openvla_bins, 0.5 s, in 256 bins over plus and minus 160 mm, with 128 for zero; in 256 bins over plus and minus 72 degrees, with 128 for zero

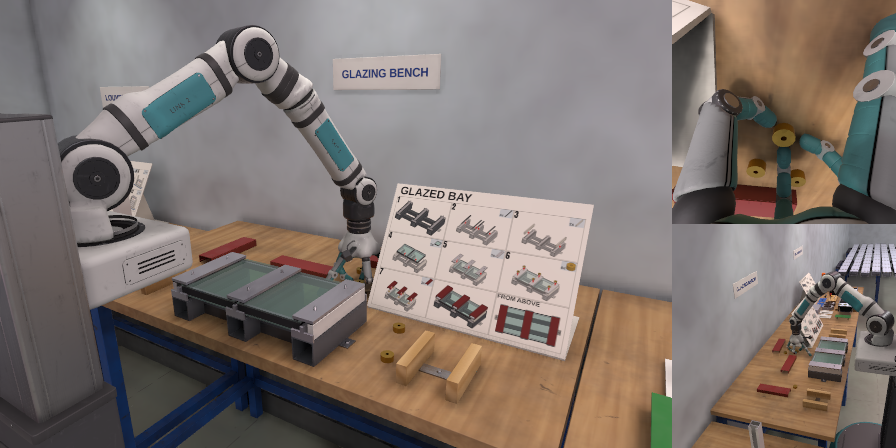R 60 158 1215, 2 96 29, -30 -27 92, 38, tips 0 -27 133, 113 -37 129, 16 22 132, -16 21 132, -113 -36 129. Base. Camera 512, -2 -95 -30

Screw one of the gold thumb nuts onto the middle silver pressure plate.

128 129 128 128 128 128 42 128 134 128 128 128 128 125 123 128 131 123 128 128 128 128 128 128 128
